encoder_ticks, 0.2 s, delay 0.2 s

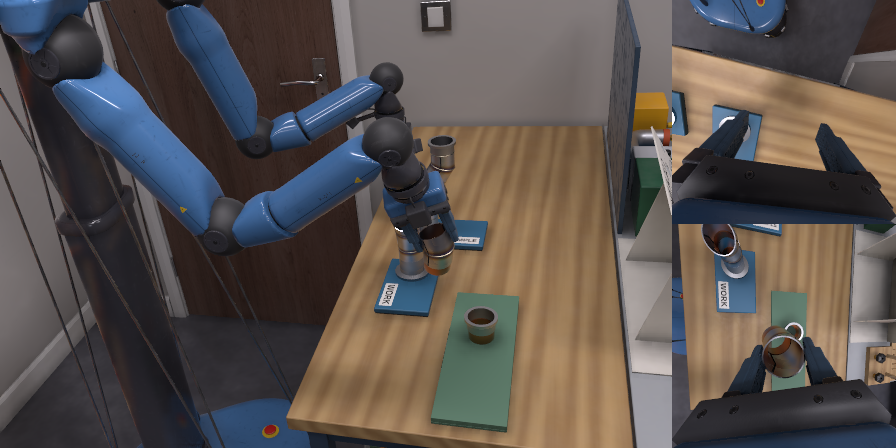R joints -2 26 97 19 -108 90, 610 -131 238, 23 31 -92, 95 13 28, 52. L joints 20 9 104 0 -113 -20, 457 349 122, 0 0 -100, 0 100 0, 94. Torso joints 806. Base. Camera 747 -1130 873, -25 83 -51, 97 22 -12
2027,2346,3154,2259,821,3069,52,2270,2149,3227,2048,767,1826,94,806,0,0,2048

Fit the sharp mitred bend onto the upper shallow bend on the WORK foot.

1979,2325,3229,2254,786,3316,39,2270,2149,3228,2048,767,1825,94,806,0,0,2048
